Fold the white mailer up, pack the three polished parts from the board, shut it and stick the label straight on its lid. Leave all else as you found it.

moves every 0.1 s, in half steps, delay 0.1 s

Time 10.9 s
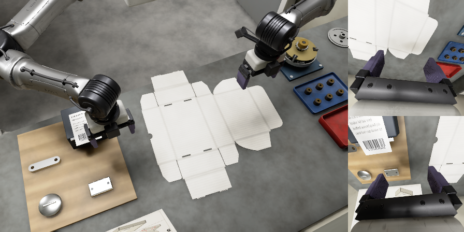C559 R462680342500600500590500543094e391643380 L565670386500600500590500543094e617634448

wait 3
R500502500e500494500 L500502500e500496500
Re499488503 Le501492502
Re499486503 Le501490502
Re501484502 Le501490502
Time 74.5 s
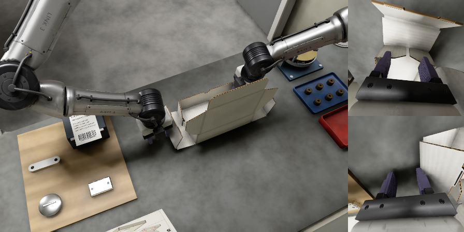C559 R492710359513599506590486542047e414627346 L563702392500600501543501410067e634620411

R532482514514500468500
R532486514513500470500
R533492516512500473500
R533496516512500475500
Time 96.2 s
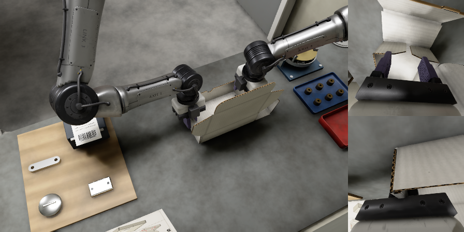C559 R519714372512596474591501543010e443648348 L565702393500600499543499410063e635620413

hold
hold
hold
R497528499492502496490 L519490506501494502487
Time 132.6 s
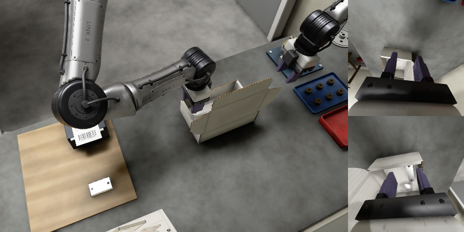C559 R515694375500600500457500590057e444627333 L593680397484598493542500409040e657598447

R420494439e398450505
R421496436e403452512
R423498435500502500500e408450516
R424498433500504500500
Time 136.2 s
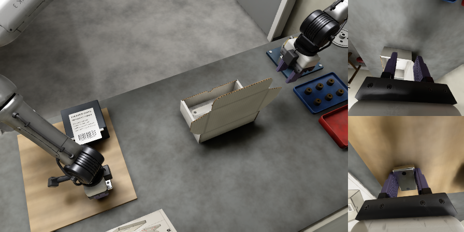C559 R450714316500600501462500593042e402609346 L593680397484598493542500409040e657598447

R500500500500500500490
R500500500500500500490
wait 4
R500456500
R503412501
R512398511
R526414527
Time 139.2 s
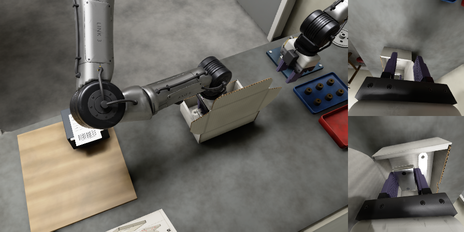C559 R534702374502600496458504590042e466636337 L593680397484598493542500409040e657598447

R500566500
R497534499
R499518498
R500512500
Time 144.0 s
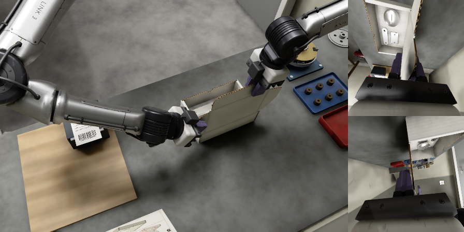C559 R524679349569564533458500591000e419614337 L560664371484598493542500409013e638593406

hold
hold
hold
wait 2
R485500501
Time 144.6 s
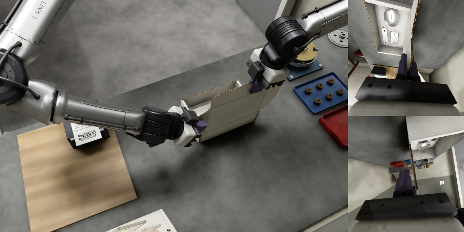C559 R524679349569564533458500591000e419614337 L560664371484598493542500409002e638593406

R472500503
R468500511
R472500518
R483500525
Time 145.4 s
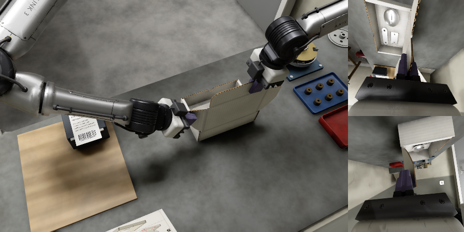C559 R517680356571564528463500593000e412612340 L560664371484598493540500408002e638592406

R519500530502526499500e486554532
R520500529502528499500e484566541 L500500500
R522500528500532500500
R527500529500534500500
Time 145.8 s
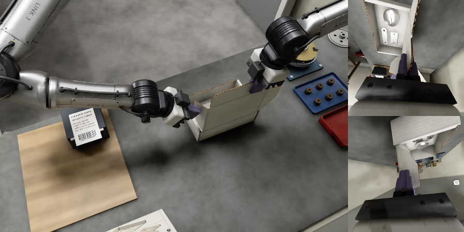C559 R521680362575564513483500599000e409626349 L560664371484598493540500409002e638592406

R531500528500534500500
R533500523499534498500
R535500509499534498500
R535498499499534498500
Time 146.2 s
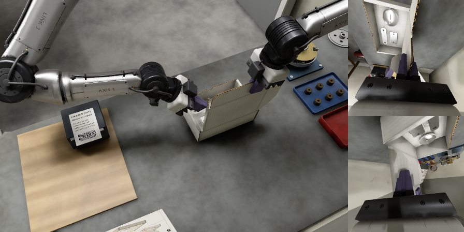C559 R527680367576564494508500600000e412642359 L560664371484598493542500409002e638592406

R531498492500530500500
R523498488500526500500
R516500486
R513500487
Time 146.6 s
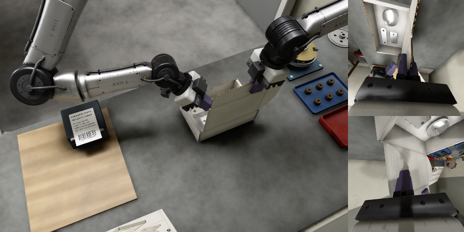C559 R532679365573564478528500596000e418650364 L560664370484598492542500409002e638592406

R508500491
R502500499500498500500
R489500517500486500500
R475500525501474497500
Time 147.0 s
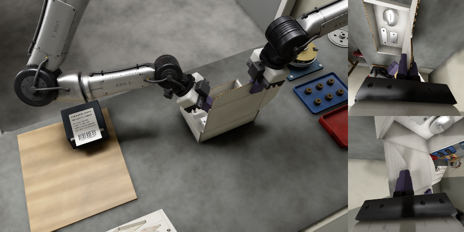C559 R532679366574564481524500597000e417649363 L560664370484598492542500409002e638593406

R470500519499472498500
R472500510500474500500
R475500506501474502500
R473500503500474500500
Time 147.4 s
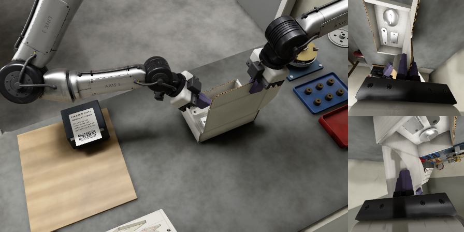C559 R527679369577564495507500600000e411639358 L560664370484598492542500409002e638593406

R471500495500474500500
R467500490500474500500
R468500488500474500500
R471500489500478500500
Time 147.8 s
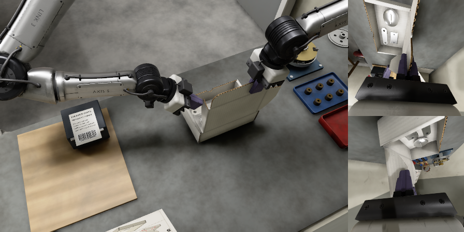C559 R520679367576564510487500599000e407626351 L560664370484598492542500409002e638593406

R482500491500488500500
hold
hold
hold
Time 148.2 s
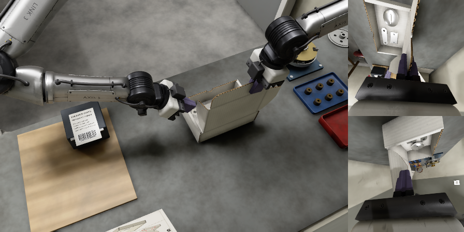C559 R517679366575564516479501598000e406622349 L560664370484598492542500409002e638593406

R500496500501498504540
R497472497501494515500e512468475
R494446494500490525500
R493436492500486532500
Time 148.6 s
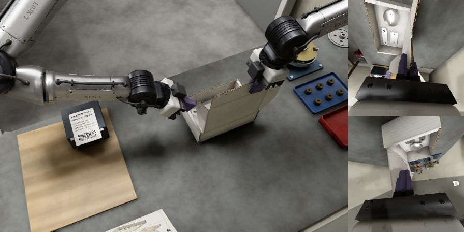C559 R517675366570569518476498597005e408616345 L560664371484598492542500409002e638592406

R496436495501486534500
R510438492496486533500
R526442489489486531500
R539446485484488529500
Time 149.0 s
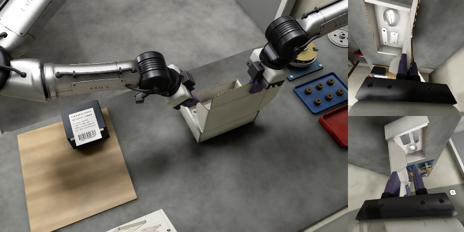C559 R517661364549584523467494594040e418607335 L560664370484598492542500409002e638592406

R545448483482488527500
R551450483480488528500
R557460487482490527500
R566490496485494524500e623474471
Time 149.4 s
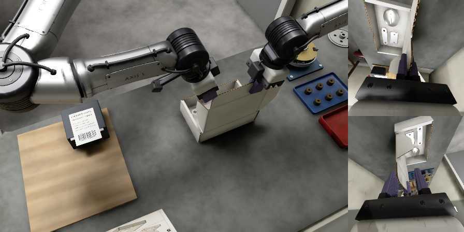C559 R528650360528595513460499591040e442600325 L560664370484598492542500409002e638593406

R570524506490498520500
R547562507496500512500
R518582504
R500558500498500501500
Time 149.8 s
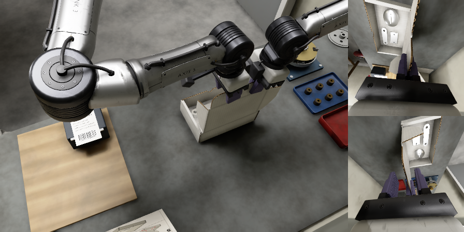C559 R540658361516598508458499591040e459604324 L560664370484598492542500409002e638593406

hold
hold
R500500500500500500460
hold
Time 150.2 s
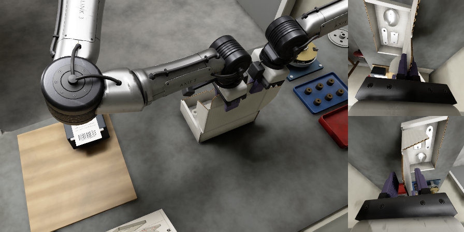C559 R540663361515599507458500591040e459606324 L560664370484598493542500409002e638592406

hold
hold
hold
hold
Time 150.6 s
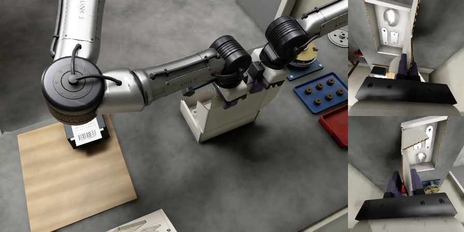C559 R540663361515599507458500591016e459606324 L560664370484598493542500409002e638592406

hold
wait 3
L498500501500500500523
hold
hold
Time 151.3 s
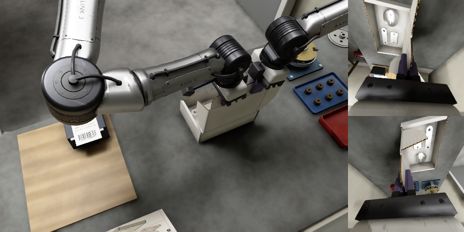C559 R540663361515599508458500591003e459606324 L560664370484598493542500409002e638593406

hold
L500500500
hold
hold
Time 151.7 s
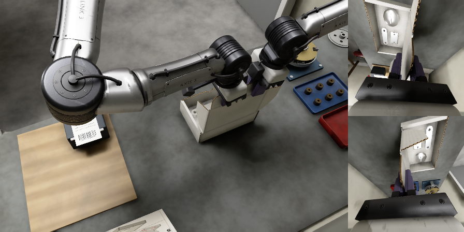C559 R540663361515599508458500591003e459606324 L560664370484598493542500409025e638593406

hold
L520500510498500505500
L553502526493500515500
L580502536491500522500
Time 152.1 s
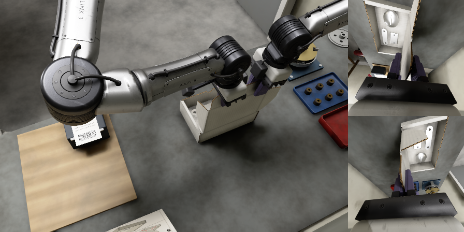C559 R540663361515599507458500591003e459606324 L567664374477597489542500409025e644593414

L587502538489500525500
L570506525488500525475e551504614
L546514505488500527500e530510581
L530518488489500529500e517516556
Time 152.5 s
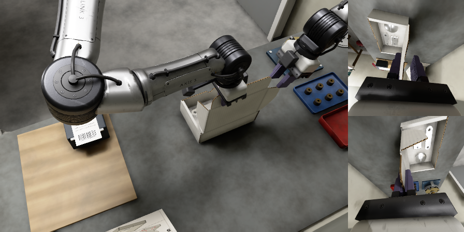C559 R540663361515599507458500591003e459606324 L581666378458589481542501409025e655595438

L526518485487500530500
L520522485486500528500
L511532488486500528500
L494544489485500530500
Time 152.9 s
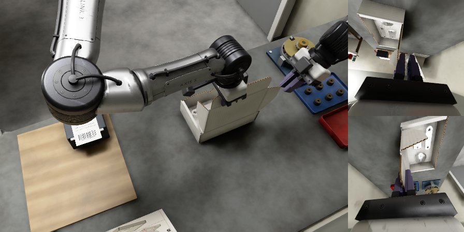C559 R540663361515599507458500591003e459606324 L584671375442577474542501409000e657601446

L477556493485498530500
L475548502488498521500
L491524518495500510500
L508506529
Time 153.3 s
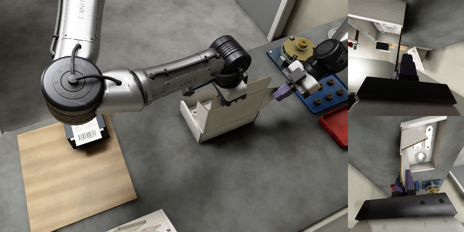C559 R540663361515599507458500591003e459606324 L581680376430564468542500409000e655612450

L509500533
L496500533e506490517
L482500529
L474502524501496497500
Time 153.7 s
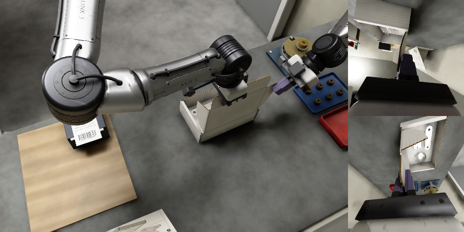C559 R540663361515599508456499590003e459606324 L580680383431564467543500410000e656611454

R499500496499504498500 L472502518501486497500
L468502513500480500500e497506499
L467500509501478502500e494532521
L468500507501478502500e487556536
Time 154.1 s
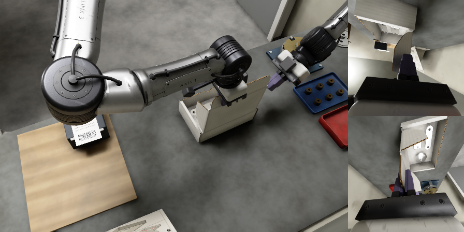C559 R539663361515599508455499590003e459606324 L574680385437565457557500418000e656612456

L470500504500476500500e479568543
L466500501500472500500e471578546
L461500498500468500500
L460500495500466500500
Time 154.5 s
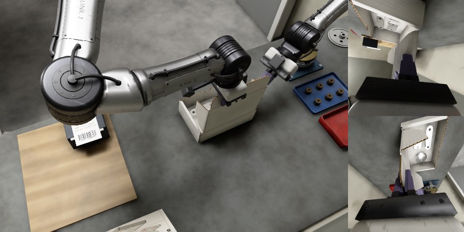C559 R539663361515599508457499590003e458606324 L568680385446565446571500429000e650628465

L462500488498464501500
L471498478498464501500
L478498474498466501500
L487498473498470501500
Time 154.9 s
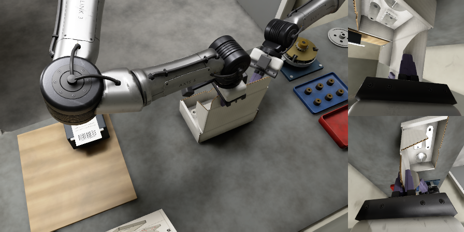C559 R539663361515599507458500591003e458606324 L562680382462565434587500450000e640644468

L494498475500474500500
L499498477
L502498480
hold
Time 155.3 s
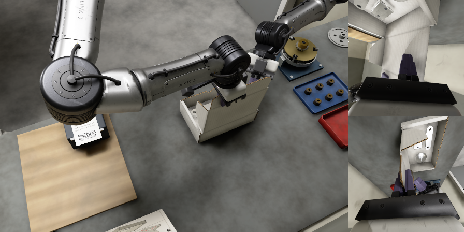C559 R539663361515599507458500591003e459606324 L561680377470565430592500460000e635649466

L500498500498502501500
L496500520498514501500
L498500537500526500500
L505500534500528500500
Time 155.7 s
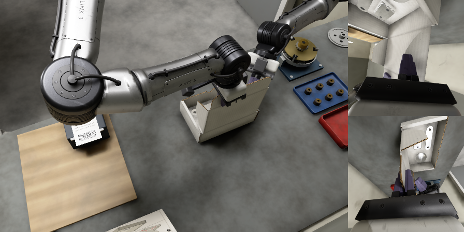C559 R539663361515599507458500591003e459606324 L561680381462564433587500451000e638645467

L511500526500526500500
L514502523502526499500
L516502522502526499500
L522500520500526500500
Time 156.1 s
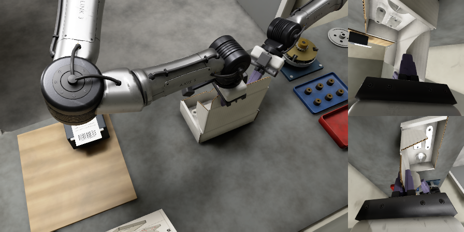C559 R540663361515599507458500591003e459606324 L564680387450565442576500435000e646635468

L527500518500526500500
L531500517500526500500
L530500513500522500500
L517500507
